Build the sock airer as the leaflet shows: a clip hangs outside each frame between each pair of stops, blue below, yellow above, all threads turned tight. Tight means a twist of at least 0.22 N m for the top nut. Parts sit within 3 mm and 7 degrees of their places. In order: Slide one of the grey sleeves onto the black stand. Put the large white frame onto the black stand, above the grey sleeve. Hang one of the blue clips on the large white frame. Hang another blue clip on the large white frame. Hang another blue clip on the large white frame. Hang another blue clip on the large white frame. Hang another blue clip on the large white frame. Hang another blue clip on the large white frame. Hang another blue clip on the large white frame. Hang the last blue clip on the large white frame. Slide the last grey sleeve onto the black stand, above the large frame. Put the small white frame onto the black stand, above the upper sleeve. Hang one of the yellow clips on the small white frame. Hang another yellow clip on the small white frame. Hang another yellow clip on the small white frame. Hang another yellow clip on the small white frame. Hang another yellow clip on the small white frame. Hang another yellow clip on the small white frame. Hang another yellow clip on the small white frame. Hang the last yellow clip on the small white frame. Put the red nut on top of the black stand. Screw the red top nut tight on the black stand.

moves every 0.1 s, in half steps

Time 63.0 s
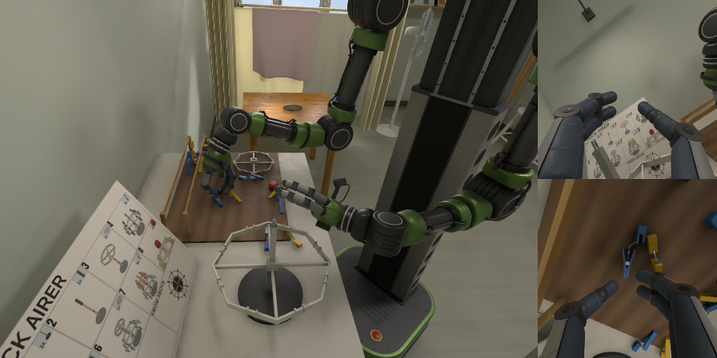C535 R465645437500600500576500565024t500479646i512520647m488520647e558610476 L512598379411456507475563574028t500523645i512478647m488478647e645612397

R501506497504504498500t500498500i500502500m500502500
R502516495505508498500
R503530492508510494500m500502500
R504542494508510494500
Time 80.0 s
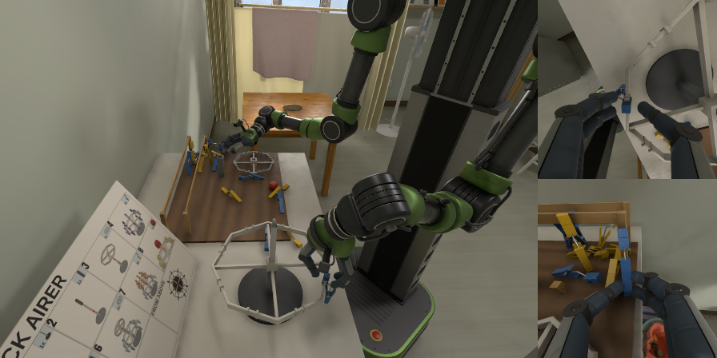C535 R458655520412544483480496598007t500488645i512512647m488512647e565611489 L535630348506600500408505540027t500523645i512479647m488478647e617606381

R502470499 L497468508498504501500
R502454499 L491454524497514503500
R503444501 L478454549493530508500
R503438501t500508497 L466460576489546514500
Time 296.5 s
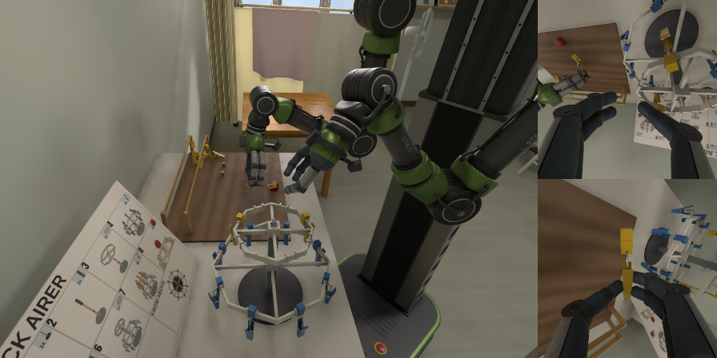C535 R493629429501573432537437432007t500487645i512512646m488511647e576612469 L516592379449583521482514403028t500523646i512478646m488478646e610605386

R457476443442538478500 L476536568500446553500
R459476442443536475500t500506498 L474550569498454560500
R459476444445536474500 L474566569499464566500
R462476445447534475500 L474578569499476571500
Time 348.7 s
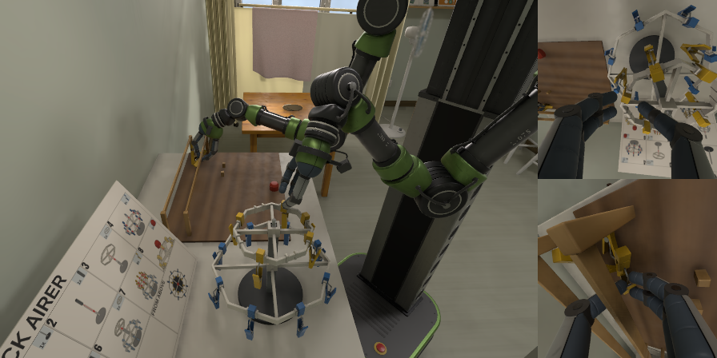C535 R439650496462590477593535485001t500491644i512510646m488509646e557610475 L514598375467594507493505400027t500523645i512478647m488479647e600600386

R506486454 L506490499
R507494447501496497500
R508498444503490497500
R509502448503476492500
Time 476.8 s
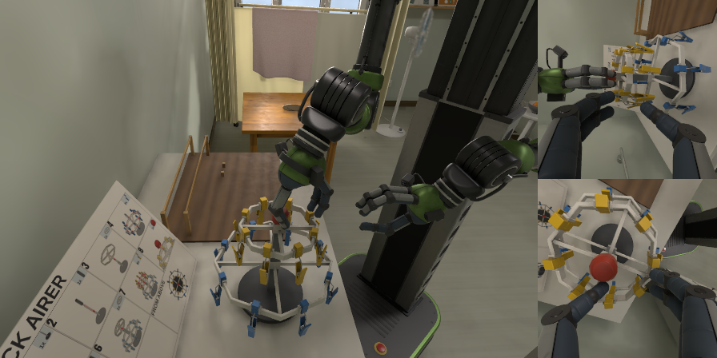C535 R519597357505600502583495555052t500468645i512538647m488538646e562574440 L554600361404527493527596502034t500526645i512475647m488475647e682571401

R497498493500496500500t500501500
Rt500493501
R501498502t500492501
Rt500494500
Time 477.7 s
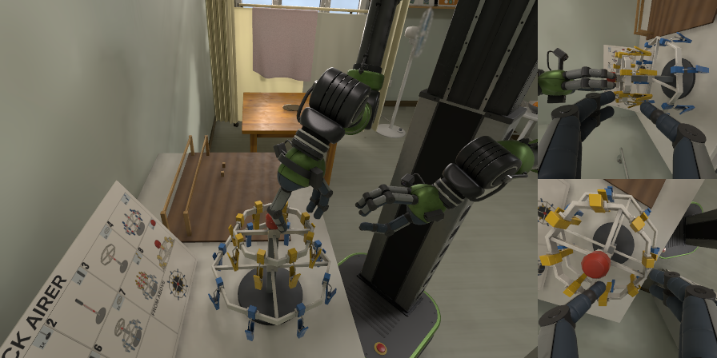C535 R519597356505600502583495556059t500461646i512538647m488538646e562574438 L553600361404527493527596502034t500526645i512475647m488475647e681571400

R482500499 L437518496
R470500496502500499500 L416524494
R460500498 L403526493
R459500505 L407526493
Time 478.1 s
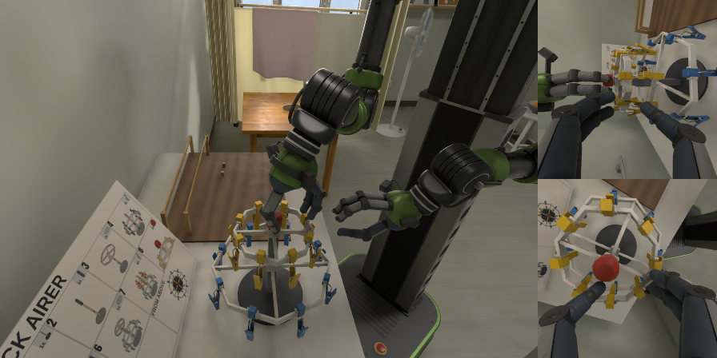C535 R514597355506600503582494556059t500461646i512538647m488538646e559572436 L540604360404527493527596502034t500526645i512475647m488475647e670576393

R464500516 L423522495
R468498521499500503500 L445516499499500503500
R476502515495500509500 L465508500
R482504504492494512500 L481504502
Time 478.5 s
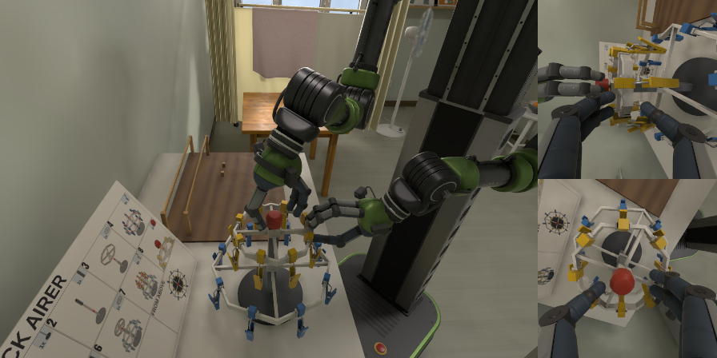C535 R508597358505600503582494556059t500461646i512538647m488538646e558573437 L529608359404526493526597502034t500526645i512475647m488475647e660578389

R491504500493472510500
R497502497495458504500 L498500501
R500500500498464501500
hold
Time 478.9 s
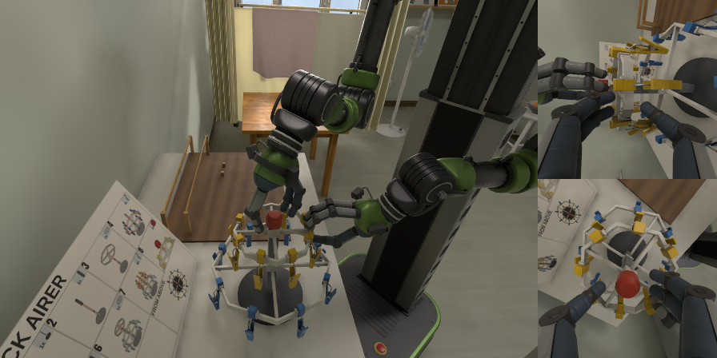C535 R507598357500600500573500569059t500461646i512538647m488538646e558574440 L527608359404526493525597502034t500526645i512475647m488475647e659578389

R501498502
hold
hold
Rt500505500i500495500m500495500 Lt500496500i500505500m500505500
hold
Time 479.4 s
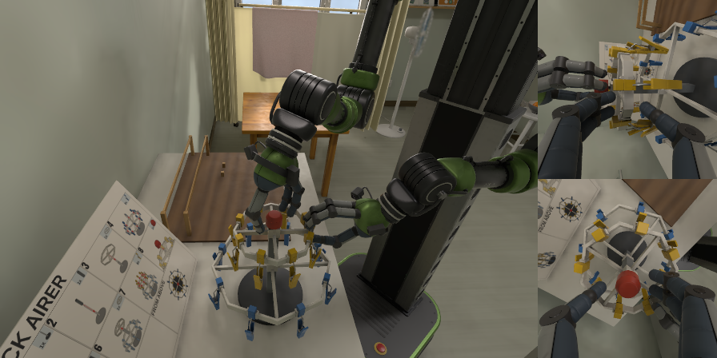C535 R506598357500600500569500572058t500462646i512537647m488537646e558574440 L527608359404526493526597502033t500526645i512476647m488476647e659578389

Rt500505500i500495500m500495500 Lt500496500i500505500m500505500
Rt500505500i500495500m500495500 Lt500496500i500505500m500505500
Rt500505500i500495500m500495500 Lt500496500i500505500m500505500
Rt500505500i500495500m500495500 Lt500496500i500505500m500505500
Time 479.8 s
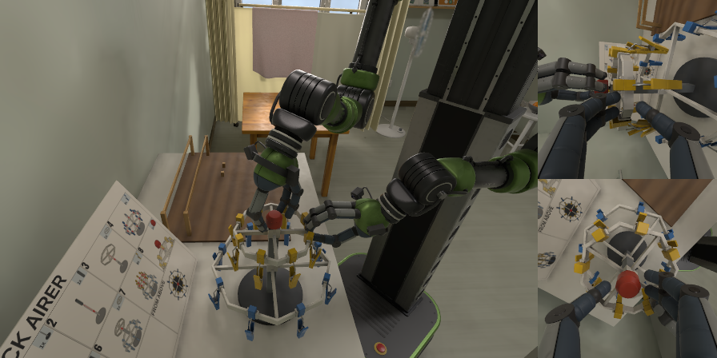C535 R506598357500600500569500572044t500469646i512530647m488530647e558574440 L527608359404526493526597502020t500520645i512483647m488483647e659578389

Rt500505500i500494500m500495500 Lt500496500i500505500m500505500
Rt500505500i500494500m500495500 Lt500496500i500506500m500505500
Rt500505500i500494500m500495500 Lt500496500i500506500m500505500
Rt500505500i500494500m500495500 Lt500499499i500502499m500501499
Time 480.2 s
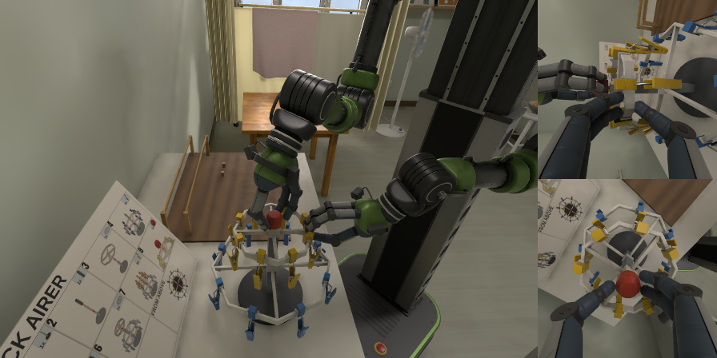C535 R506598357500600500569500572031t500475646i512523647m488524647e558574440 L527608359404526493525597502013t500517646i512487648m488487647e659578389

Rt500505500i500494500m500495500 Lt500490495i500508496m500508496
Rt500505500i500494500m500495500 Lt500481491i500514493m500514494
Rt500500499i500499499m500495500 Lt500478490i500518492m500517493
Rt500503499i500497499m500499500
Rt500512496i500490497m500493498
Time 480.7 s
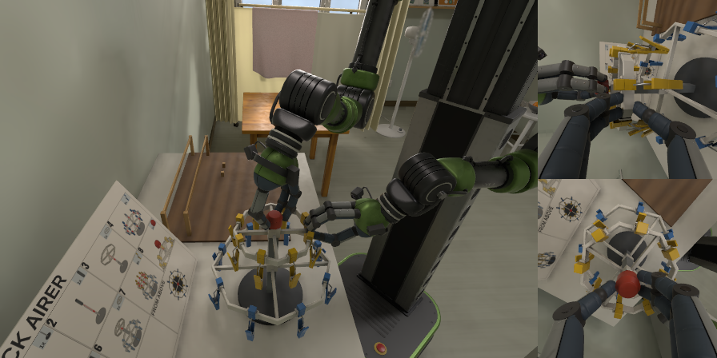C535 R506598357500600500569500572026t500478645i512521647m488521647e558574440 L527608359403525493525597502009t500514644i512488646m488488646e659578389

Rt500519493i500484495m500488495 Lt500481491
Ri500485495
Rm500488496
Rt500516494
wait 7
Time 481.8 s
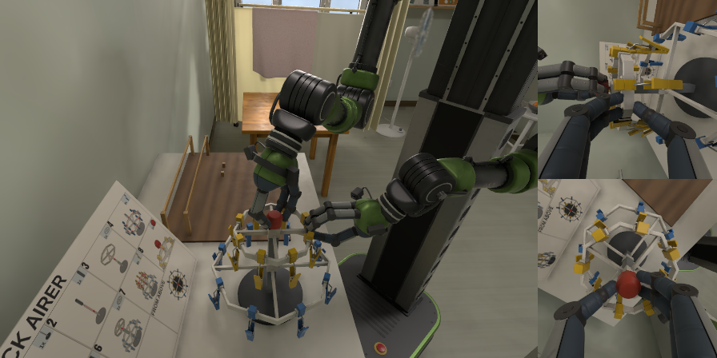C535 R506598357500600500569500572023t500480645i512520647m488520646e558574440 L527608359403525493525597502009t500514644i512488646m488488646e659578389

R502498504500510500500
R502498504500544500500
R503498503500578500500
R503498501500600500500t500518493i500484494m500487495
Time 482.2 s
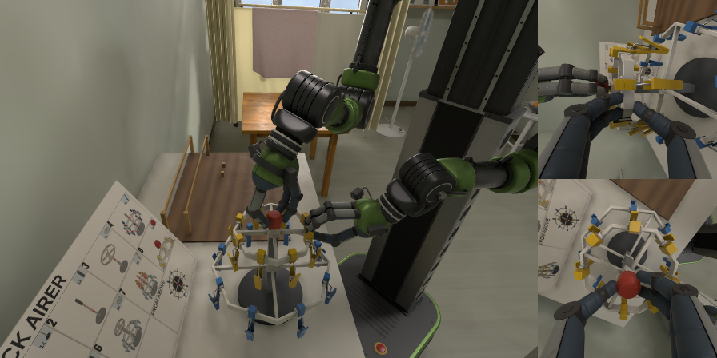C535 R506598357501600500583499556023t500479645i512520647m488519646e559573439 L527608359403525493525597502009t500514644i512488646m488488646e659578389

R503498501501608502500t500520492i500483494m500485495
R503498501501610502500t500523490i500481493m500484494
R503498501501612502500m500483494
R503498501501612502500
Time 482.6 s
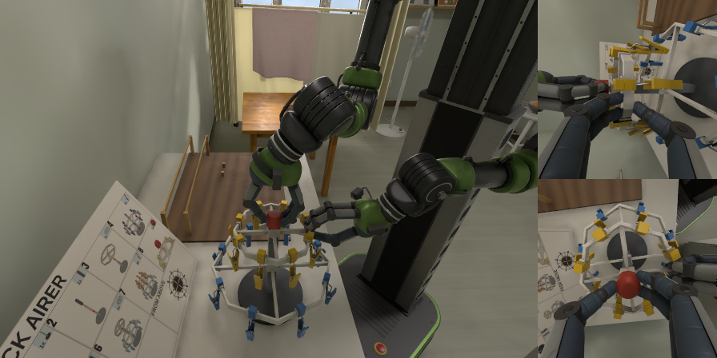C535 R506598357501600500600499503023t500480645i512520647m488519646e558570431 L527608359403525493525597502009t500514644i512488646m488488646e659578389

R503498501501600502500
R503498501501566502500
R503498501500532500500
hold
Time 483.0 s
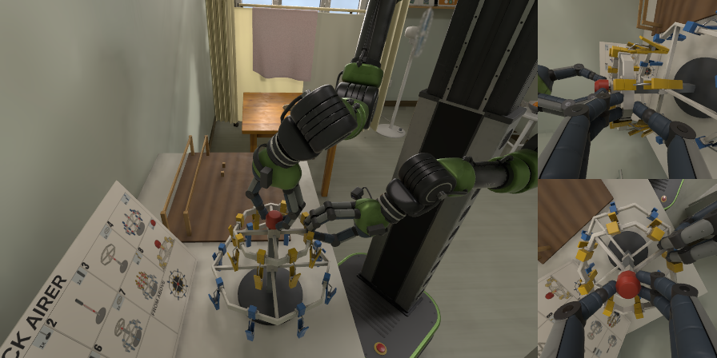C535 R506598358500600500588500452022t500480645i512520647m488519646e555567425 L527608359403525493525597502009t500514644i512488646m488488646e659578389

hold
hold
hold
hold
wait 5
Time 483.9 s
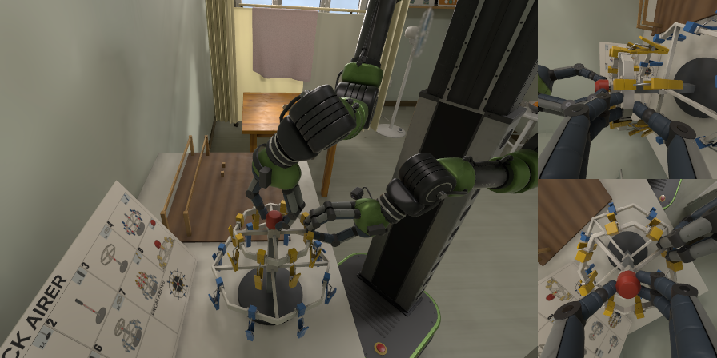C535 R506598358500600500587500451022t500480645i512520647m488519646e555567425 L527608359403525493525597502009t500514644i512488646m488488646e659578389

hold
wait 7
Rt500521491i500482493m500484494
Rt500510496i500491497m500492497
Rt500499500i500500501m500500501
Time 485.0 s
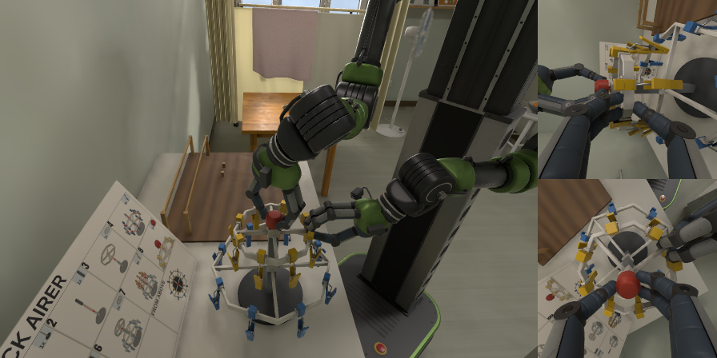C535 R506598357500600500587500451024t500479645i512520647m488519646e555567425 L527608359403525493525597502009t500514644i512488646m488488646e659578389

Rt500499500i500502500m500502500
Rt500498500i500503500m500503500
Rt500497500i500504500m500504500
Rt500492500i500510500m500510500
Rt500484500i500516500m500516500
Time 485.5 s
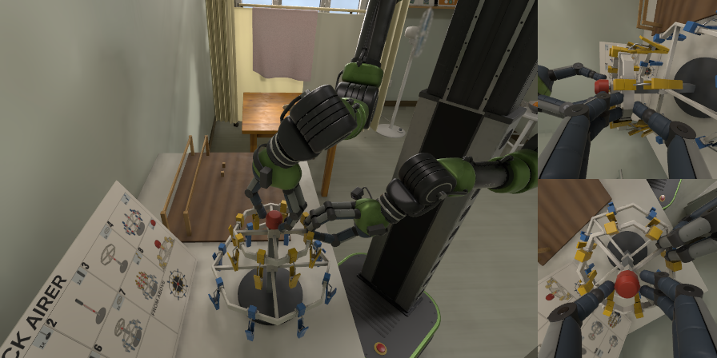C535 R506598357500600500587500451038t500471645i512528647m488527647e555566425 L527608359403525493525597502009t500514644i512488646m488488646e659578389

Rt500487500i500513499
R501498502
hold
Ri500501500
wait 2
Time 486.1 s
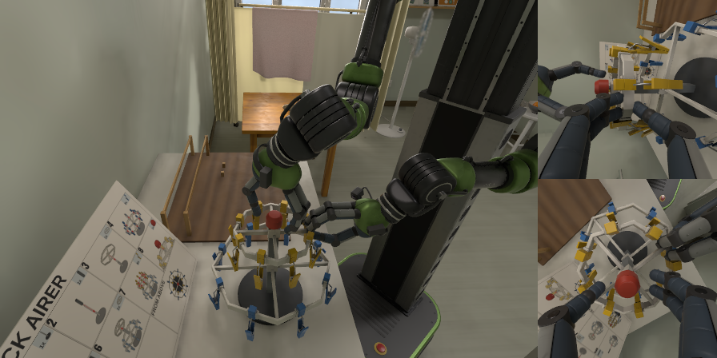C535 R506598357500600500587500451060t500461645i512538646m488537646e555566425 L527608359403525493525597502009t500514644i512488646m488488646e659578389

Li500518492m500517493
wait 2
R503498503500492500500
R504498505500478500500
R506498504501466497500
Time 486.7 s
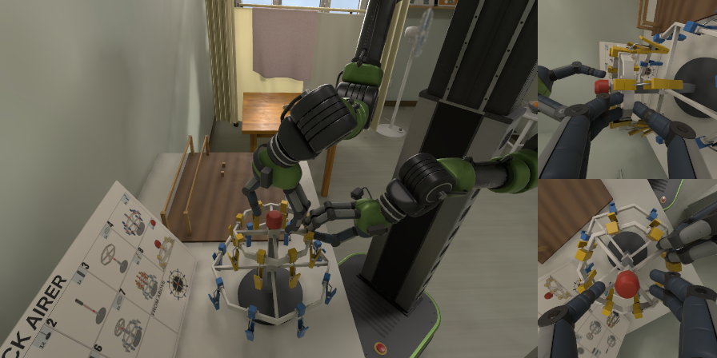C535 R507598357500600500589500455060t500461645i512538646m488537646e556567426 L527608359403525493525597502009t500514644i512488646m488488646e659578389

R506496504501460497500
R505496506501458497500
R505498506499458498500
R505498506499458498500
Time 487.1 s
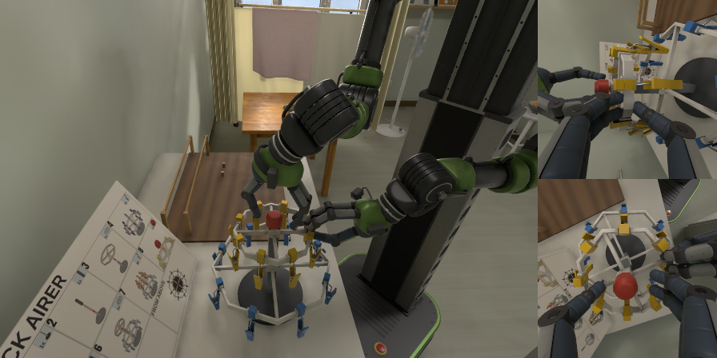C535 R507598358502600501598498478060t500461645i512538646m488537646e557569429 L527608359403525493525597502009t500514644i512488646m488488646e659578389

R507498506499458498500
R507496506499458498500
R506496504499458498500
R506496504499458498500
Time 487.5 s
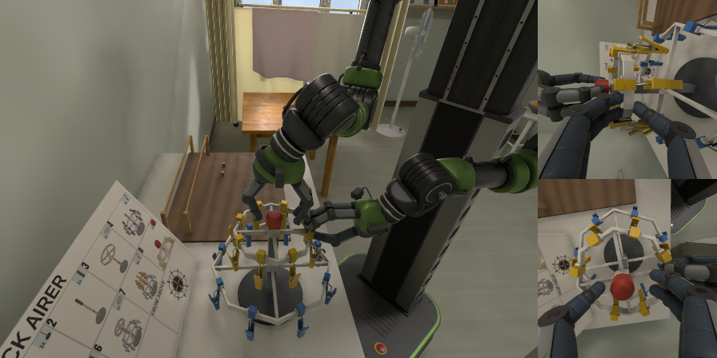C535 R508598359503600501600497504060t500461645i512538646m488537646e558571433 L527608359403525493525597502009t500514644i512488646m488488646e659578389

R506498504499458498500
R507498506499458498500
R507498506499458498500
R505496506501458497500
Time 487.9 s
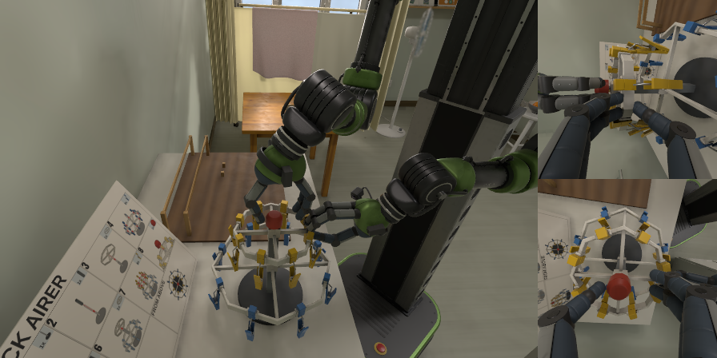C535 R509597359504600502597496526060t500461645i512538646m488537646e559572436 L527608359403525493525597502009t500514644i512488646m488488646e659578389

R504496505501458497500
R505496506501458497500
R507498506499458498500
R503498512499466498500
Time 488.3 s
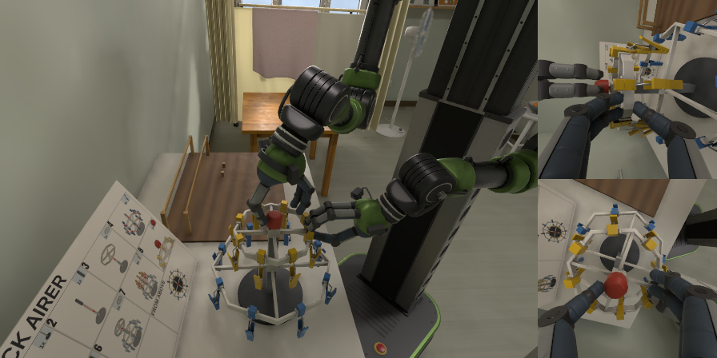C535 R510597360504600504585494552061t500460645i512538646m488537646e559573438 L527608359403525493525597502009t500514644i512488646m488488646e659578389

R499498522
R499498531499492498500t500503500
R505498540
R516500536t500505500
